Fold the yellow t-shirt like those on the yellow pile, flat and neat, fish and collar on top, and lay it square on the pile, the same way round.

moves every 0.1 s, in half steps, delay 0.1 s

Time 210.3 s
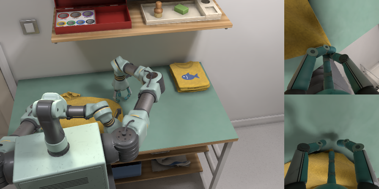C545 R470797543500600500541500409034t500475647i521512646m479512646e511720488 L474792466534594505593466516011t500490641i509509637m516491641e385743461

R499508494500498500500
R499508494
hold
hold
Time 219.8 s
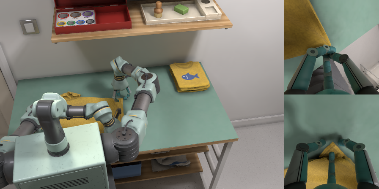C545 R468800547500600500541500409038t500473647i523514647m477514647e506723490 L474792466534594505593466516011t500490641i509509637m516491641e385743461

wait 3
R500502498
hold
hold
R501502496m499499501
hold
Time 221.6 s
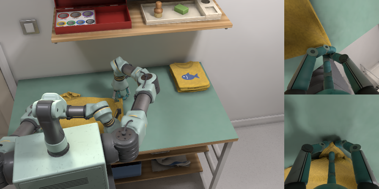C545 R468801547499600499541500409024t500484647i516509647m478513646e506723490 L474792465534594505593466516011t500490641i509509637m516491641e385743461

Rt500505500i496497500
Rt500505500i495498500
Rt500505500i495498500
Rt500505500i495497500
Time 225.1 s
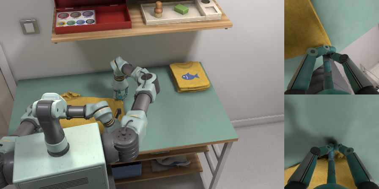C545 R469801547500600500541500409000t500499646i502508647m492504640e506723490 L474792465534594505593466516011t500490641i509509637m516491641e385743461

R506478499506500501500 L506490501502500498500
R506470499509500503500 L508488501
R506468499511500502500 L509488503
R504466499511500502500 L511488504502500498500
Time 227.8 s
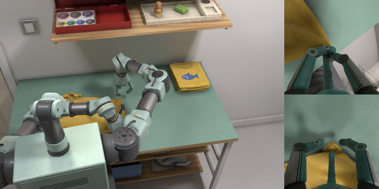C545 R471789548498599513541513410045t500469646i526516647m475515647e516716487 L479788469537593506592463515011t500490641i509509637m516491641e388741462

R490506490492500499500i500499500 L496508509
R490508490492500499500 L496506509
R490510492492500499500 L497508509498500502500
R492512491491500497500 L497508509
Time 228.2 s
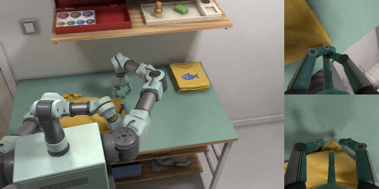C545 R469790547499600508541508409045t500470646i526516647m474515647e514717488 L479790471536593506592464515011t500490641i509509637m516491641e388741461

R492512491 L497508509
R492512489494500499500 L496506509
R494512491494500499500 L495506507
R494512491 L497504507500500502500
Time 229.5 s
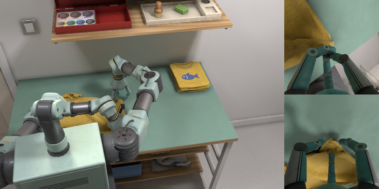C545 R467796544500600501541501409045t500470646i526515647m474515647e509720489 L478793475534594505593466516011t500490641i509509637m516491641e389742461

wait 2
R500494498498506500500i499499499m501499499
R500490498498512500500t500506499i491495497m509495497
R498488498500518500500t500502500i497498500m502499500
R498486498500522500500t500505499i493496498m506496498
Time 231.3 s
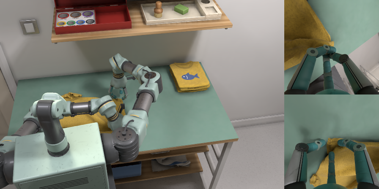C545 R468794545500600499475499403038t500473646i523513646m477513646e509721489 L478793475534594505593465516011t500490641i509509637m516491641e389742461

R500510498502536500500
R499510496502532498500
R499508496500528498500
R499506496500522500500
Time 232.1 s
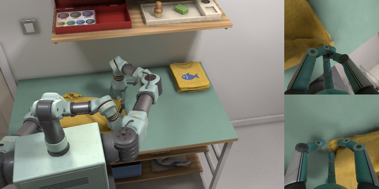C545 R468798545500600500445500416038t500473646i523513646m477513646e509724489 L478793475534594505593465516011t500490641i509509637m516491641e389742461

hold
R498496498
R498498498
R498500498
R499502496
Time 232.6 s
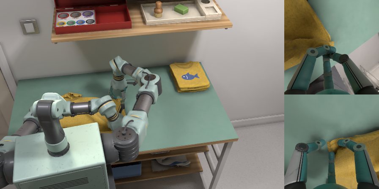C545 R468798545500600499445499416038t500473646i523513646m477513646e509724489 L478793475534594505593465516011t500490641i509509637m516491641e389742461

R499504496
R499504496
R499504496
R499502496
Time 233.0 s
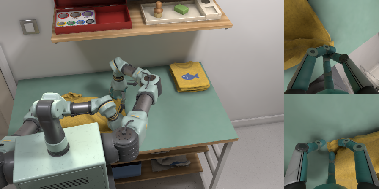C545 R468799545500600499445499416038t500473646i523513646m477513646e508724489 L478793475534594505593466516011t500490641i509509637m516491641e389742461

R499502496
R499504496
R500504498
R500504498
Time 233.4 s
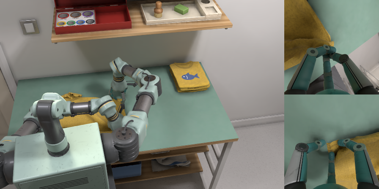C545 R468800544500600499445499416038t500473646i523513646m477513646e508725489 L478793475534594505593465516011t500490641i509509637m516491641e389742461

R498504498
hold
R499502496
Ri500500501
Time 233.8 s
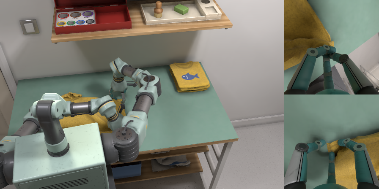C545 R468801545500600499445499416038t500473646i524513646m477513646e508726489 L478793475534594505593465516011t500490641i509509637m516491641e389742461

Rm499501501
hold
Rm499501501
hold
Rt500504500i496498500m503499500
Rm504498500
Rt500504500i495498500
R500502498t500504500i495498500m504498500
Rt500504500i495497500m504498500
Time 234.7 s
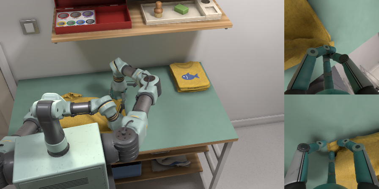C545 R468801544500600499445499416032t500477646i522512647m479512646e508726489 L478793475534594505593465516011t500490641i509509637m516491641e389742461

Rt500504500i495497500m504498500
Rt500504500i495497499m504498500
R500500498t500504500i495497499m504497500
Rt500504500i499500500m504497500
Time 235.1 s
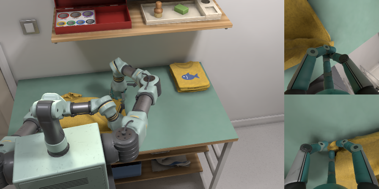C545 R468800544500600499445499416024t500481646i518510647m483510647e508726489 L478793475534594505593465516011t500490641i509509637m516491641e389742461

Rt500504500m505497500
R502502498t500504500m505497500
Rt500504500i501501500m505497500
Rt500504500m505497499
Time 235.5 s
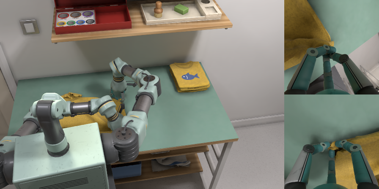C545 R467800545500600499445499416017t500487646i517510647m486508647e508725489 L478793475534594505593465516011t500490641i509509637m516491641e389742461

Rt500504500m501499499
Rt500505500
Rt500505500
R501502496t500505500
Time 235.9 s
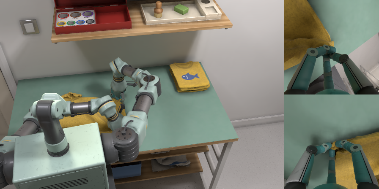C545 R468801545500600499445499416012t500492647i517510646m488508647e508726489 L478793475534594505593465516011t500490641i509509637m516491641e389742461

Rt500505500
Rt500506499m500499500
Rt500506497i494496498m507496497
R501504496t500514491i482489490m519488489
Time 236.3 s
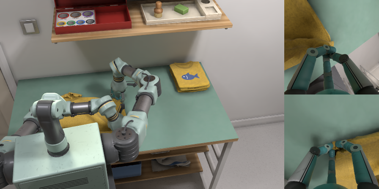C545 R468800545500600499445499416009t500497647i516510646m487508647e508726489 L478793475534594505593465516011t500490641i509509637m516491641e389742461

Rt500522484i472484481m529483479
R501502496t500524483i473484480m530481476
Rt500523483
hold
R501502496
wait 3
R499504496
hold
hold
R501502496
hold
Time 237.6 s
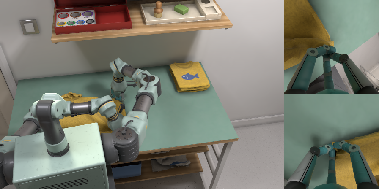C545 R468801545500600499445499416003t500498646i512507644m489507646e508726489 L478793475534594505593465516011t500490641i509509637m516491641e389742461

hold
hold
R501504496
hold
hold
R501502496
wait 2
R502498498502500500500 L500496498
R504492497504498499500 L502492498
R506486501506496501500 L503490495
R507478503508496501500 L503488495
R507472503510496500500 L503486493502502498500
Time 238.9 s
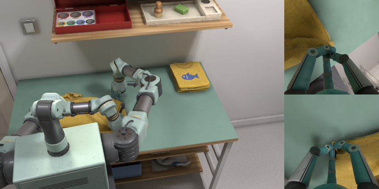C545 R468800545500600501446501416003t500498646i512507644m490507646e509725489 L478793475534594505593466516011t500490641i509509637m516491641e389742461

R505468503510494500500 L505484493
R507468505510494500500 L505484493
R507466507511494502500 L505484493500500498500
R507466507511494502500 L505484493
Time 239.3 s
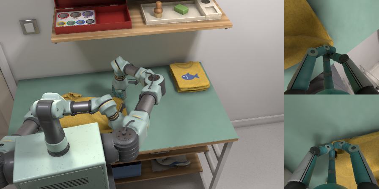C545 R470796546499600507449506414003t500498646i512507644m490507646e513723488 L479791474535594506592465515011t500490641i509509637m516491641e389741462

R509468504511494502500 L505484493500500498500
R507470505510494500500 L505486495502500498500
R507472503510494500500 L505488495
R505476503508496501500 L503488495
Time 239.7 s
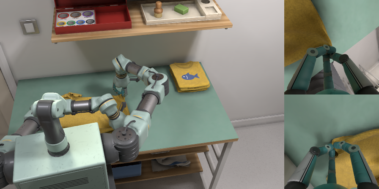C545 R471791548498599513452510413003t500498646i512507644m490507646e517720486 L480788474536593505592464515011t500490641i509509637m516491641e390740462

R502482502506496501500 L503490495500500498500
R502488500
hold
R500494498
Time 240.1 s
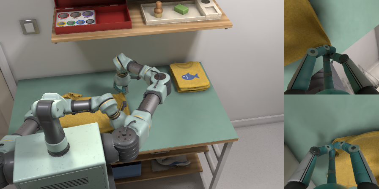C545 R472788549497599517454514412003t500498646i511507644m490507646e519719486 L481787473537593506592463515012t500490641i509509637m516491641e390739462

hold
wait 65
R499490496502500502500 L499490494
R499482494505498503500 L499482492500498500500
R499474494509496506500 L498474490500498498500
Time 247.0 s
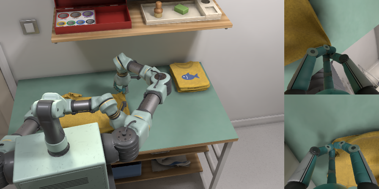C545 R472787549497598517454514412003t500498646i511507644m490507646e519719486 L481787473537593505592463515012t500490641i509509637m516491641e390739462

R499468494510496510500 L498470490500496498500
R497464494512496512500 L496466489
R495462493512494512500 L494464487500496498500
R492460491514492512500 L491460485500496498500e494490503
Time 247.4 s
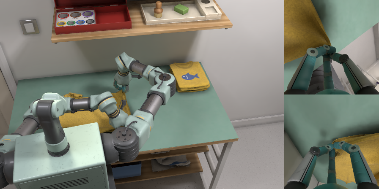C545 R472783549491597522455516412003t500498646i511507644m490507646e524718483 L481783472538593506591462517012t500490641i509509637m516491641e390737463

R488456490515492514500 L491458483497496496500
R488452490515492516500 L489454484498496498500
R484450489517492515500 L487452484498496498500
R484450489517490515500 L485450482500494498500
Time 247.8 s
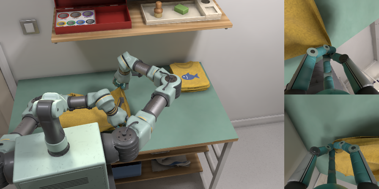C545 R470776548483594530457520412003t500498646i511507644m490507646e530717480 L480776470539592506590461519012t500490641i509509637m516491641e388735463

R479450487517490515500 L483450483
R477450488517490515500 L481448483498494498500
R475450486519490515500 L479448483498496498500
R473450487519490513500 L474448482498494498500
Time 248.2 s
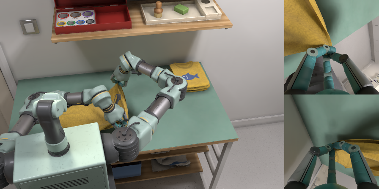C545 R467768546473588538460525412003t500498646i511507644m490507646e535717477 L477768467540592507589460522012t500490641i509509637m516491641e386730464

R469450485519490513500 L471450483498496498500
R465450484519490513500 L464450482498496498500
R458452483519490513500 L460450483498496498500
R456454483516492511500 L456452481498496498500
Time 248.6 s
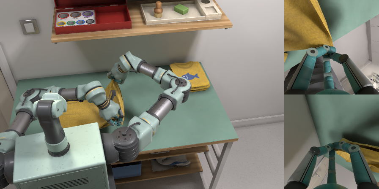C545 R462759545464581546463532413003t500498646i511507644m490507646e538717475 L472759465540591507588459526012t500490641i509509637m516491641e382725465

R454456482516492509500 L454454482498494498500
R450458483516492509500 L452458482e464486500
R450458483516492509500 L452458484498496498500
R450462483514492508500 L452460484
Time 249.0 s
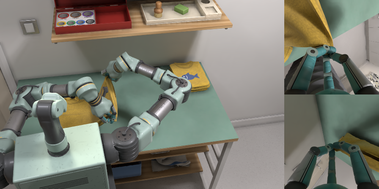C545 R454752542456574551465539415003t500498646i511507644m490507646e538717475 L465752462541591507586459529012t500490641i509509637m516491641e376721466

R452464484511492506500 L453464486498496498500
R455468486511494506500 L457468485
R459472487511494506500e486492511 L459472487
R465476486509496504500e487494508 L465474488500498500500
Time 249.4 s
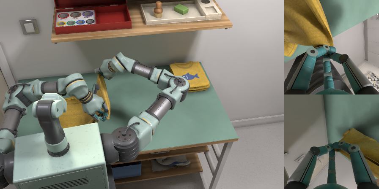C545 R445746540451568555467544416003t500498646i511507644m490507646e536716476 L457746460542591507585458531012t500490641i509509637m516491641e369719465

R472480489507496503500 L472478491
R480486491 L482486493
L489492496
hold
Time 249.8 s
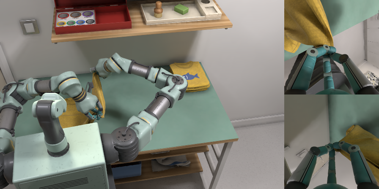C545 R440743539448565556468547417003t500498646i511507644m490507646e534715478 L452742459542591507585458532012t500490641i509509637m516491641e365716465

hold
L499498496
hold
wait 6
Le492492499
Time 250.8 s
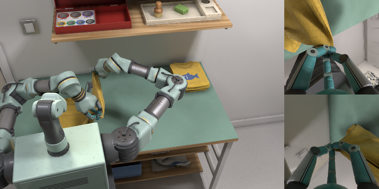C545 R440743539448565556468547417003t500498646i511507644m490507646e534715478 L452742459542591507585458532012t500490641i509509637m516491641e364716465

Re499502504 Le486470499
Le481452495
Le479444494
R502500500 L502500500e485456495
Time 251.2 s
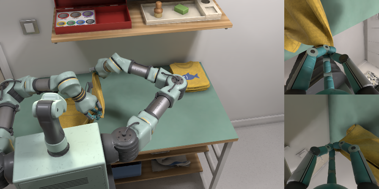C545 R440743539448565556468547417003t500498646i511507644m490507646e534715478 L452742459542591507585458531012t500490641i509509637m516491641e363712465

R509504503500502498500 L509506504e493472497
R518512507498504498500 L518514509500500498500e506496501
R524516512495506497500 L524520512502502498500e515510503
R529522515493506497500 L529524513e519516505
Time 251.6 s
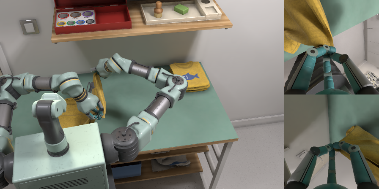C545 R442744540449565556467546417003t500498646i511507644m490507646e534715477 L454744460542591507585458532012t500490641i509509637m516491641e362706464

R531524517493506495500 L531528515502502498500e525524506
R534528518493506495500 L535530516501502496500e527528505
R536530520491506494500 L537532516503504495500
R540534521491506494500 L542536517
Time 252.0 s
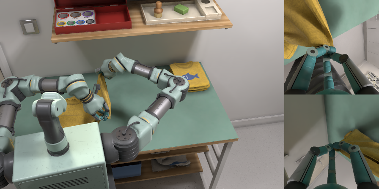C545 R448749543453569555465543417003t500498646i511507644m490507646e536716476 L460749463543590507585457530012t500490641i509509637m516491641e366709465

R542536521491508494500 L542538519503504495500
R544536520490508492500 L544540520
R547540522490508492500 L544542520503504495500
R545540522488508492500 L546544520503504495500
